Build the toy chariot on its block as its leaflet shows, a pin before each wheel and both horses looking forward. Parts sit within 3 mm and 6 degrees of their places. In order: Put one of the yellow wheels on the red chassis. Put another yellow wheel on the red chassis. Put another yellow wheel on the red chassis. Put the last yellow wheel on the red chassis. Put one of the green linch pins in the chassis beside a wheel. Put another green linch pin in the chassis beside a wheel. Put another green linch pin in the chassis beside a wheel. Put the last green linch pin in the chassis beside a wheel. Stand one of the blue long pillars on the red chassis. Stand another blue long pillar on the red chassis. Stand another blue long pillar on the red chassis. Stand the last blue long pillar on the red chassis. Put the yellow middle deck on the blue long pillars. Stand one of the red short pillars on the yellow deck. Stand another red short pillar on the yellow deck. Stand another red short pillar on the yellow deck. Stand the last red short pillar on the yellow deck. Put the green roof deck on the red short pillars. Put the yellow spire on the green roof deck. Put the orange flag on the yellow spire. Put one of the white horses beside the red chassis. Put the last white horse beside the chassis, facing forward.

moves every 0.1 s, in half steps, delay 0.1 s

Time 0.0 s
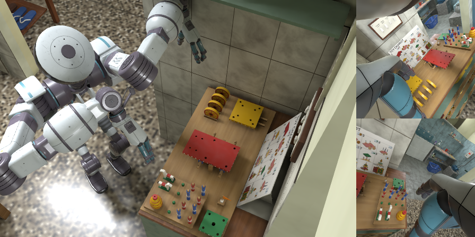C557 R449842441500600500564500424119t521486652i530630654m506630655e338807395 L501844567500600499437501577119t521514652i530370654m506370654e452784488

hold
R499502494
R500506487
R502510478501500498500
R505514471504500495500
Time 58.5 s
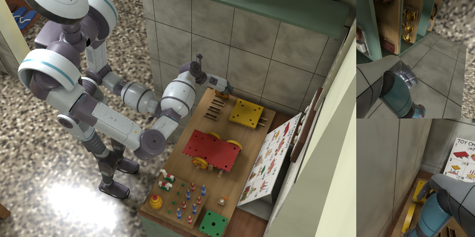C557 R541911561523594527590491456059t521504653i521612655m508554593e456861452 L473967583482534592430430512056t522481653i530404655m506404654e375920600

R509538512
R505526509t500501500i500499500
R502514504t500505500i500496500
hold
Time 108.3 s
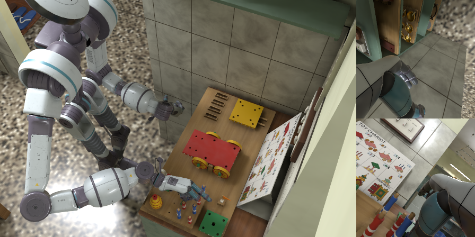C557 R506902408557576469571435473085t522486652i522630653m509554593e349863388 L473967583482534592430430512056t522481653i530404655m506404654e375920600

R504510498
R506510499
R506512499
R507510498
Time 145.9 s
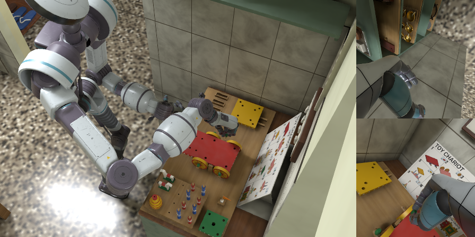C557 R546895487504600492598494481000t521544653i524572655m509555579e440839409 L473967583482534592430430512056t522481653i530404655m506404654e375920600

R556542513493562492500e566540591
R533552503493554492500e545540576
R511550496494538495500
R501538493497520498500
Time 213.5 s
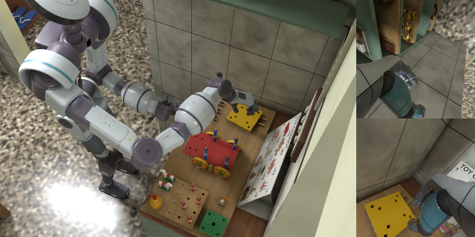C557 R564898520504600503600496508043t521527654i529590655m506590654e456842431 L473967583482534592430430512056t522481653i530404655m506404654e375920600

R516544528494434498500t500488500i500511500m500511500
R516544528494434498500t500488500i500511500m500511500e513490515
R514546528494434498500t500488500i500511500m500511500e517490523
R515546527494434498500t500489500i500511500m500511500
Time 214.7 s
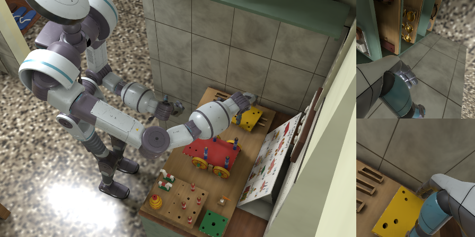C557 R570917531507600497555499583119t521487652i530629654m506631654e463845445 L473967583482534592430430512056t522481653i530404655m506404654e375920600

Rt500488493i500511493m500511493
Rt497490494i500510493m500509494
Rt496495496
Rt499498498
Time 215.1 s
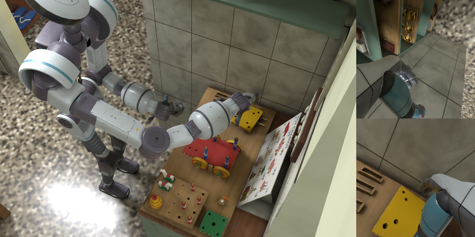C557 R570917531507600497555499583119t519473644i530643645m506644646e463845445 L473967583482534592430430512056t522481653i530404655m506404654e375920600

Rt502499499
hold
hold
R497522500
R497542500
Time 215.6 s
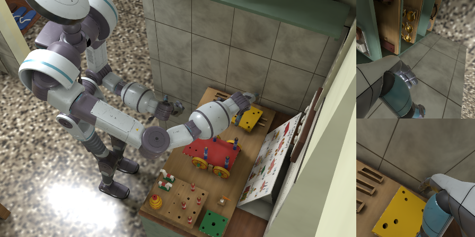C557 R570918531507600497555499583119t521472643i530644644m506645646e463845445 L473967583482534592430430512056t522481653i530404655m506404654e375920600

R497550500e497520510
R501534498
R501514498
R500506500
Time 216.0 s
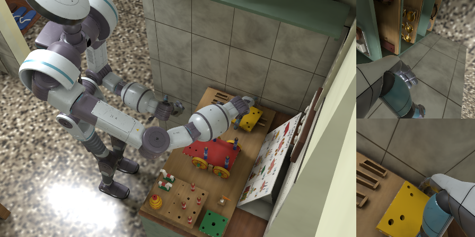C557 R569926531507600497555499583119t521472643i530644644m506645646e462849447 L473967583482534592430430512056t522481653i530404655m506404654e375920600

hold
Rt501503502i500497502m500496502
Rt501505503i500496503m500494503
Ri500496503m500494503
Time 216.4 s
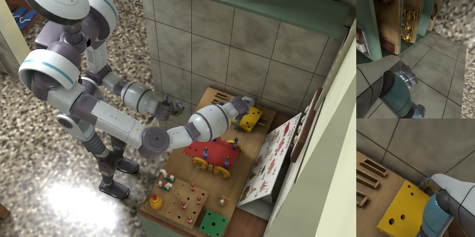C557 R569926531507600497555499583119t522474645i530642646m506642647e462849447 L473967583482534592430430512056t522481653i530404655m506404654e375920600

Rt500503502i500496503m500496503
Ri500495503m500496503
Rt500501501i500495503m500496503
Ri501500500m500495503
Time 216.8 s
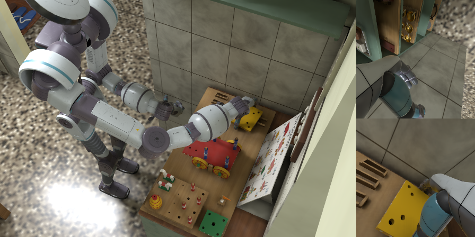C557 R570926531507600497555499583119t522477647i530638649m506637651e462849447 L473967583482534592430430512056t522481653i530404655m506404654e375920600

Rt500502500i500498501m500499500
Rt500508502i500494502m500499499
Rt500513504i500490504m500497500
Rt500513504i500489504m500495501
Ri500488504m500494502
Rm500494501
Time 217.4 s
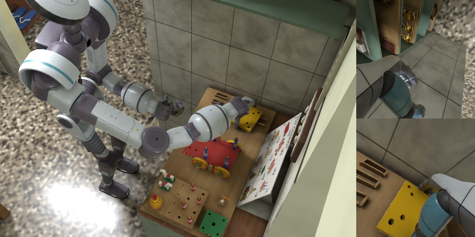C557 R569926531507600497555499583119t522480648i530638649m506636651e462849447 L473967583482534592430430512056t522481653i530404655m506404654e375920600

hold
hold
R500498500
R500494500
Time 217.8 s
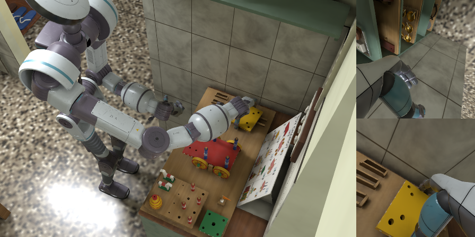C557 R569926531507600497555499583119t522480648i530637649m506636651e462849447 L473967583482534592430430512056t522481653i530404655m506404654e375920600

R500488500
R500480500
R498470499
R497460498500498500500
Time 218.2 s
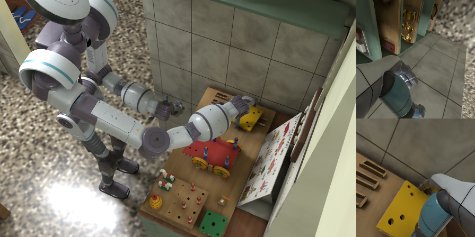C557 R569923531507600497555499583119t522480648i530638649m506636651e462847446 L473967583482534592430430512056t522481653i530404655m506404654e375920600

R498446493
R494438488502498501500
R489432481502496501500e497464465
R482432474e493462459
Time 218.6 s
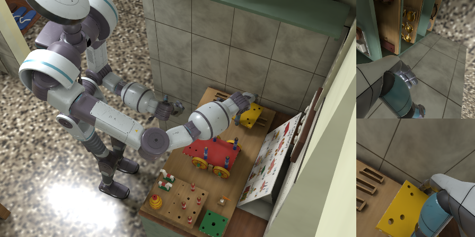C557 R568912529507600497554498584119t522480648i530638649m506636651e462842440 L473967583482534592430430512056t522481653i530404655m506404654e375920600

R480434464500496500500e487464455
R476440459t498511502i499488504e482472451
R473446454499496502500e479476448
R471450450e476478446
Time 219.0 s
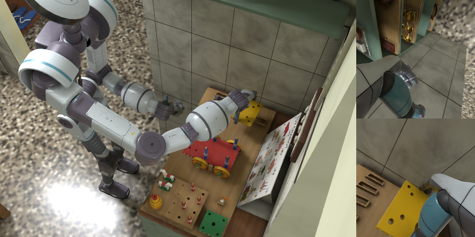C557 R565901523508600497552498585119t522481648i530638649m506636651e460836433 L473967583482534592430430512056t522481653i530404655m506404654e375920600

R469452446502496501500e472478445
R467458441502496501500e466480446
R465464440e465482447
R465464440500496503500e464482449
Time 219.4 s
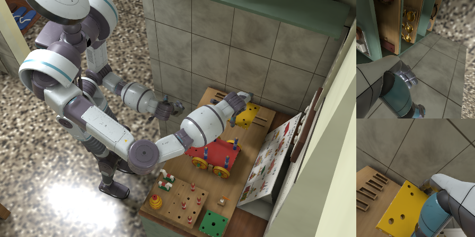C557 R558890511508600497550498587119t522481648i530638649m506637651e452831419 L473967583482534592430430512056t522481653i530404655m506404654e375920600

R465468440t498509502m501492501
R465470437499496502500
R463474436
R462478435500496500500
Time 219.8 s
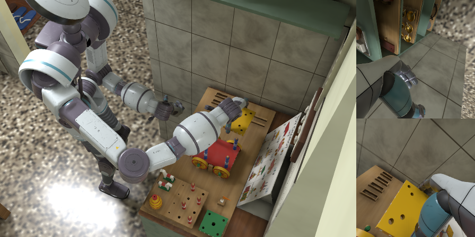C557 R551885500508600497548499588119t522481648i530638649m506636651e446829411 L473967583482534592430430512056t522481653i530404655m506404654e375920600

R462480435502496501500e454490454
R462484435e454488454
R462488435500498503500e453490459
R462496435499496502500e452496460
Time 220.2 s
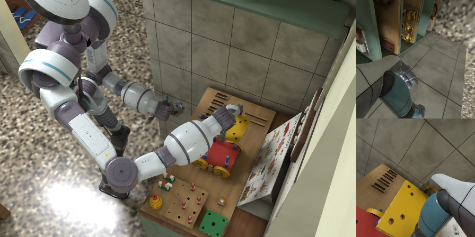C557 R543880485508600498546498589119t522481648i530638649m506636651e434827399 L473967583482534592430430512056t522481653i530404655m506404654e375920600

R465498440e456498466
R470504447500498500500e461500472
R478512460502498501500
R485514471
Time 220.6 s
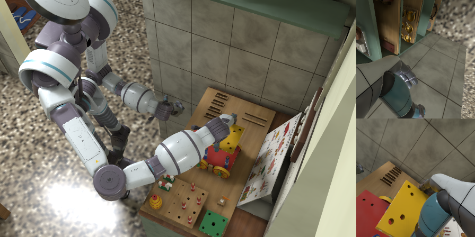C557 R536881473508600498544498590119t522481648i530638649m506636651e425827393 L473967583482534592430430512056t522481653i530404655m506404654e375920600

R491522485500498503500
R496518495
R500508500
hold
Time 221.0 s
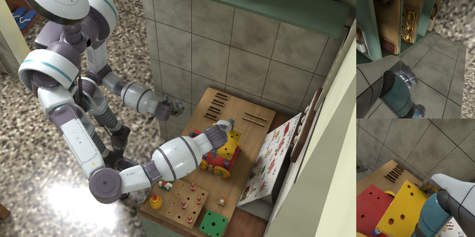C557 R534884470507600499543498590119t522481648i530638649m506636651e424829392 L473967583482534592430430512056t522481653i530404655m506404654e375920600

hold
hold
R498502499
R498504499
R500506500
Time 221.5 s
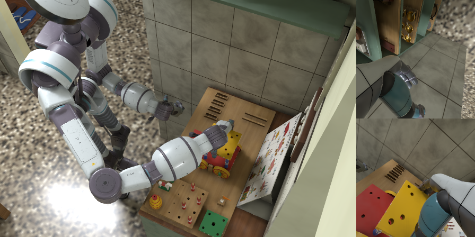C557 R534885470507600498543498590119t522481648i530638649m506636651e423829392 L473967583482534592430430512056t522481653i530404655m506404654e375920600

R500506500t498508502i499486505m500492502
R500506500
R500508500
R500508500
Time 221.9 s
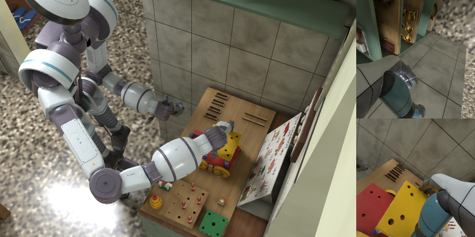C557 R534886470507600498543498590119t522480648i530637650m506636652e423830393 L473967583482534592430430512056t522481653i530404655m506404654e375920600

R500508500
R500506500
R499506502
R499508502
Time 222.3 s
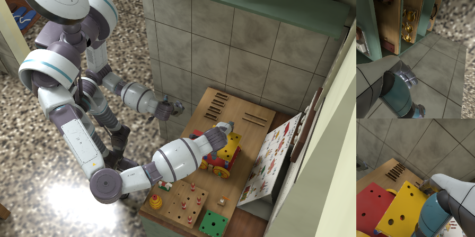C557 R534888470507600498543498590119t522480648i530637650m506636652e423831393 L473967583482534592430430512056t522481653i530404655m506404654e375920600

R500508500
hold
hold
hold
Rt499505501i500494502m500497500
